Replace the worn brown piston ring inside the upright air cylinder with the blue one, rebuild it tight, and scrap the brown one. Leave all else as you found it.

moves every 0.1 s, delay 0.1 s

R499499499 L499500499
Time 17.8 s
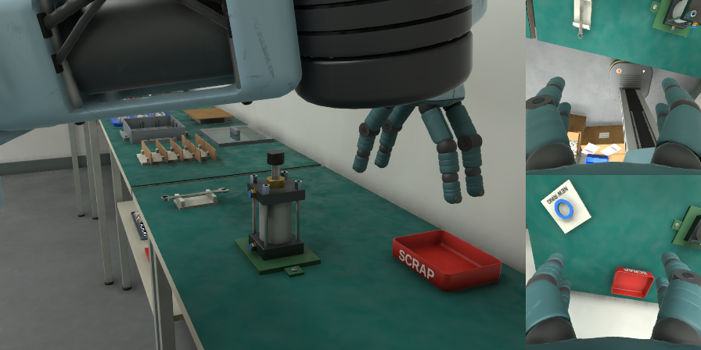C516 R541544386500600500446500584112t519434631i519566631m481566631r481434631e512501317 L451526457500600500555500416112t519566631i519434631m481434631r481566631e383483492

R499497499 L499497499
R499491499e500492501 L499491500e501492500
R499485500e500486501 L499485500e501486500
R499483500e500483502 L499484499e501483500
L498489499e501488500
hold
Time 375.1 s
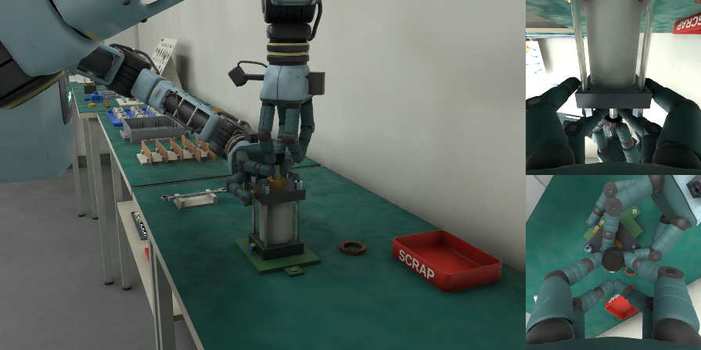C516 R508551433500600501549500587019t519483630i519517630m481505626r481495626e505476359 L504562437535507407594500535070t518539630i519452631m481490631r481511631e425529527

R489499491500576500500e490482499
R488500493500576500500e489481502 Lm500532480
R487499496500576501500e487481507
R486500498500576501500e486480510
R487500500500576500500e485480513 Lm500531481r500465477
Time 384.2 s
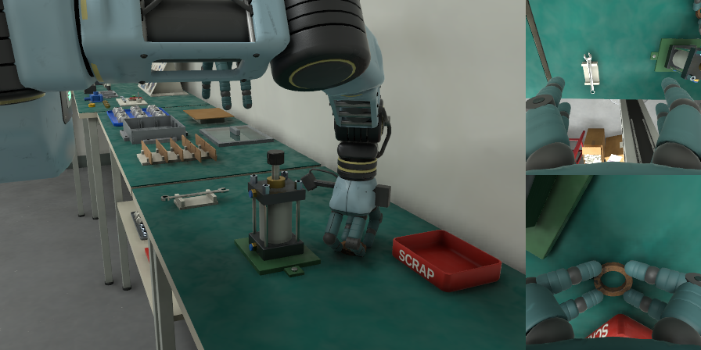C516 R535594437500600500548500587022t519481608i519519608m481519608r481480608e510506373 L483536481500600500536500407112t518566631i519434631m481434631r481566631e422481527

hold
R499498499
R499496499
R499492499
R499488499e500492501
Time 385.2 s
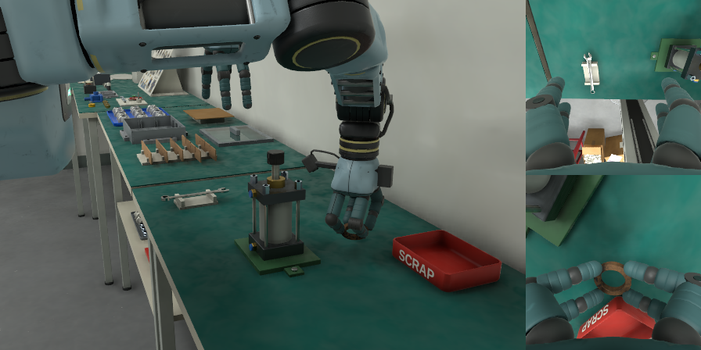C516 R536585437500600500547500589021t519481608i519518608m481518608r481481608e510501371 L483536481500600500536500407112t518566631i519434631m481434631r481566631e422481528

R535477481500471500500
R545482476500464500500
R550485474500459500500e500507498
R551487473500458500500e500510504
R548488475500460499500e499509509
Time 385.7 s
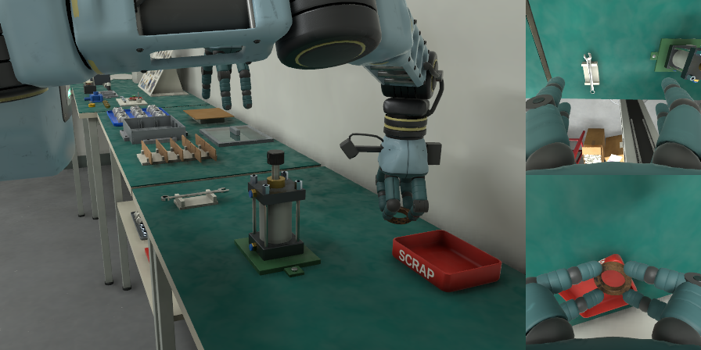C516 R552576429499600500503500600021t519481608i519518608m481518608r481481608e511500367 L483536481500600500536500407112t518566631i519434631m481434631r481566631e422481528

R538491479500468499500
R527494485500476499500
R515496491500486499500
hold
hold
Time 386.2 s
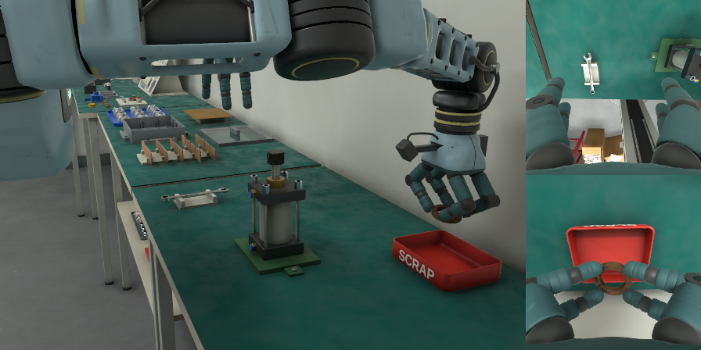C516 R566573422499600500465499594021t519481608i519518608m481518608r481481608e511503370 L483536481500600500536500407112t518566631i519434631m481434631r481566631e422481528

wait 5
Ri500498500r500503499
hold
hold
R499505500
R499511499
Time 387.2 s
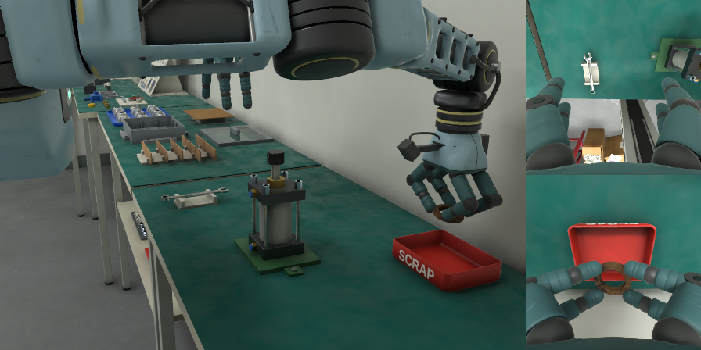C516 R566573422500600500464500593021t519481608i519518608m481518608r481481608e511503370 L483536481500600500536500407112t518566631i519434631m481434631r481566631e422481528

R499521499
R499529498
R499534498
R499535498
R499531499
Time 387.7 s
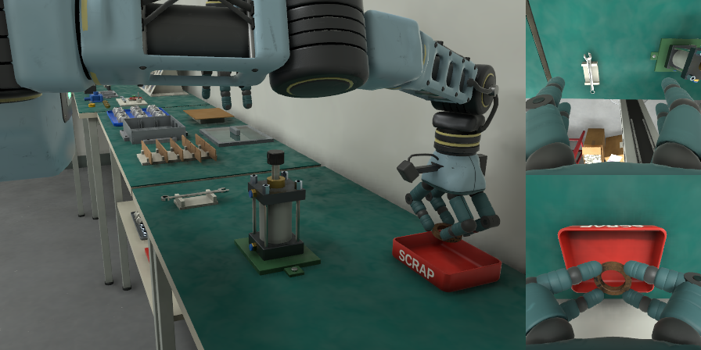C516 R566582422500600500464500593021t519481608i519518608m481518608r481481608e510509372 L483536481500600500536500407112t518566631i519434631m481434631r481566631e422481528

R499525499
R498517499
R498510499m500498499r500502499
Rt500501500i500499500m500499500r500501500
R499502499t500499500i500501500m500501500r500499500
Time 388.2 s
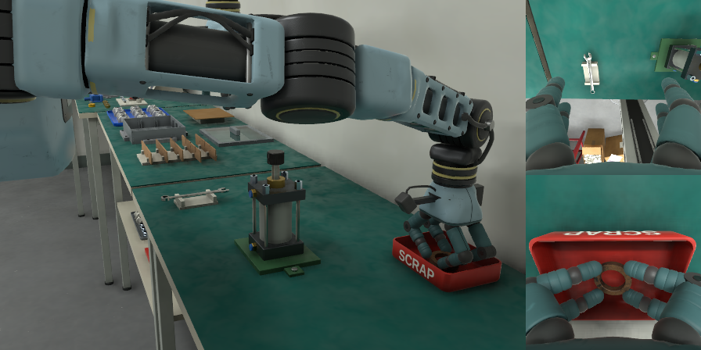C516 R566592422500600500464500593021t519481608i519518608m481518608r481481608e509515375 L483536481500600500536500407112t518566631i519434631m481434631r481566631e422481528

Rt500496500i500503500m500503500r500496500
Rt500495501i500505500m500505500r500495501
Rt500492503i500507502m500507502r500492503
Rt500495502r500494503
Rm500503502r500497502
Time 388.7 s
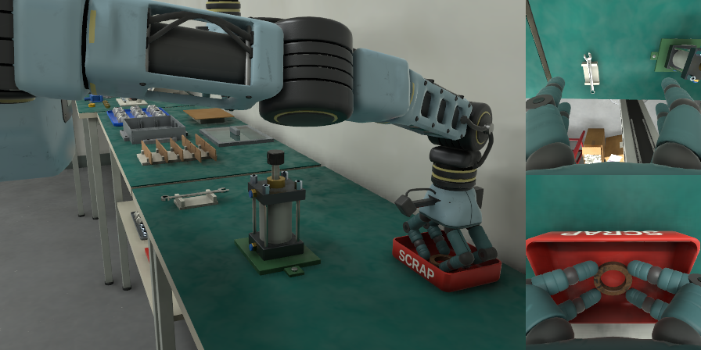C516 R567593422500600500464500593031t519476609i519523609m481523609r481477609e509516376 L483536481500600500536500407112t518566631i519434631m481434631r481566631e422481528

Rt500499501
hold
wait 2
R498492499
R498484498
R498469497
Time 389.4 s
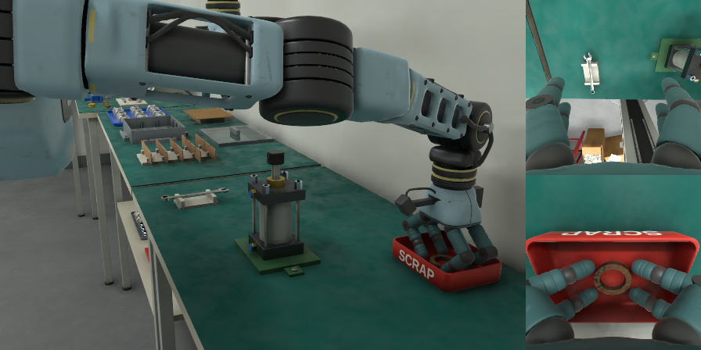C516 R566593422500600500464500593037t519474611i519526611m481526611r481474611e509516376 L483536481500600500536500407112t518566631i519434631m481434631r481566631e422481528

R496457495t500495505i500506505m500506505r500494505e507470484
R492446489t500485515i500518519m500518519r500482519
R486441482t500472519i500528519m500528519r500472519
R480438475t500469514i500531514m500531514r500469514
R476437469500501501500i500521506
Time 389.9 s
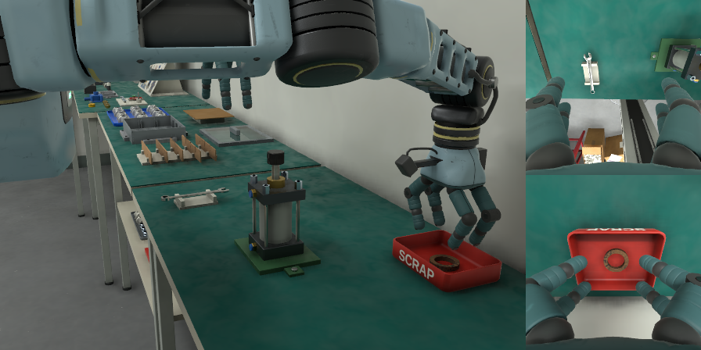C516 R565575419501600500464500593068t519458625i519542626m481541626r481458626e511503366 L483536481500600500536500407112t518566631i519434631m481434631r481566631e422481528

R474437466i500514501m500515501r500486501e493462452
R474437465t500495500i500507500m500507500
R474439466
R476443468
R480454474499500501500
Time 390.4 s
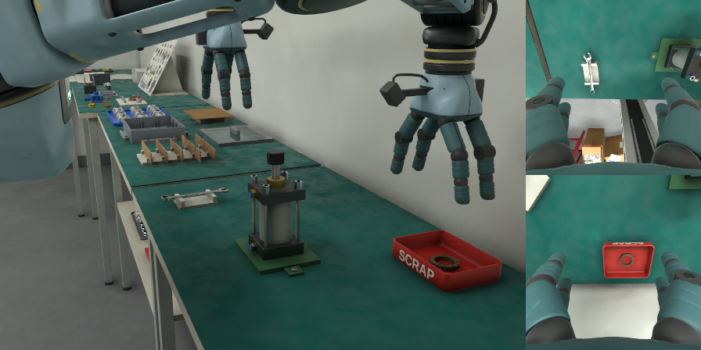C516 R555549406501600501465500594112t519434631i519566631m481566631r481434631e508487345 L483536481500600500536500407112t518566631i519434631m481434631r481566631e422481528

R485466481
R491480489
hold
hold
hold
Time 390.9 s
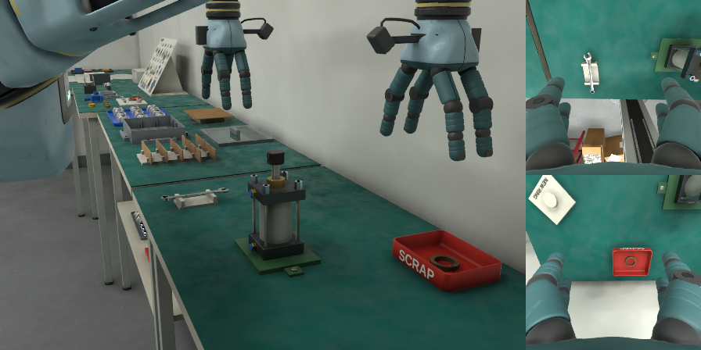C516 R549536399501600500465500594112t519434631i519566631m481566631r481434631e505483336 L483536481500600500536500407112t518566631i519434631m481434631r481566631e422481527

hold
hold
hold
hold
hold
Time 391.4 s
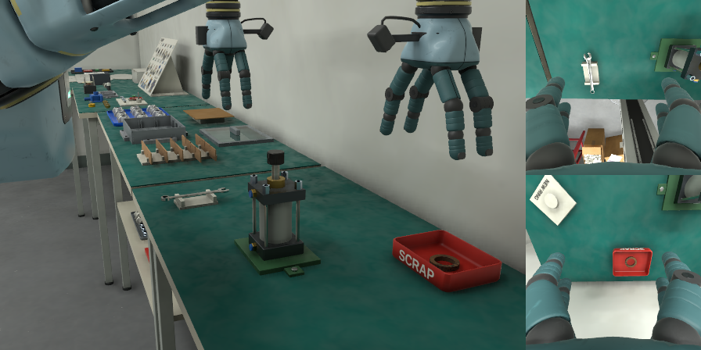C516 R549536399500600500465500594112t519434631i519566631m481566631r481434631e505483336 L483536481500600500536500407112t518566631i519434631m481434631r481566631e422481527

hold
hold
hold
hold
hold
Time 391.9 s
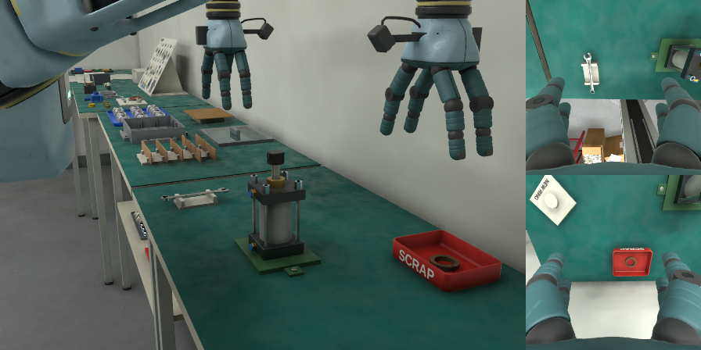C516 R549536399500600500465500594112t519434631i519566631m481566631r481434631e505483336 L483536481500600500536500407112t518566631i519434631m481434631r481566631e422481527

done
